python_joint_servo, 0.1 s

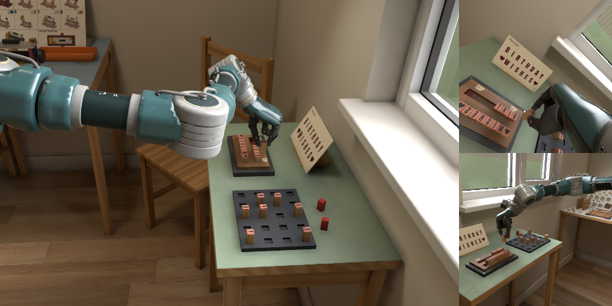R joints 76 46 -85 85 44 -79 85, 655 -268 103, 0 0 -100, 77 -64 -1, 4, tips 15 33 124, 16 59 126, 6 45 63, -10 43 56, -22 41 51. Torso joints 670. Base. Camera -125 -894 687, 61 59 -53, 71 -71 3
arm.servo_j([1.333, 0.804, -1.478, 1.489, 0.769, -1.385, 1.475])
arm.gripper.move(0.004)
arm.move_thumb(0.015, 0.033, 0.124)
arm.move_index(0.016, 0.059, 0.126)
arm.move_middle(0.006, 0.045, 0.063)
arm.move_ring(-0.010, 0.043, 0.056)
arm.move_little(-0.022, 0.041, 0.051)
torso.move(0.670)
base.move(0.000, 0.000, 0.000)

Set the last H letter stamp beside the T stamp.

arm.servo_j([1.357, 0.649, -1.490, 1.344, 0.769, -1.394, 1.481])
arm.gripper.move(0.000)
arm.move_thumb(0.016, 0.042, 0.122)
arm.move_index(0.017, 0.050, 0.123)
arm.move_ring(-0.011, 0.042, 0.057)
arm.move_little(-0.021, 0.041, 0.051)
torso.move(0.669)
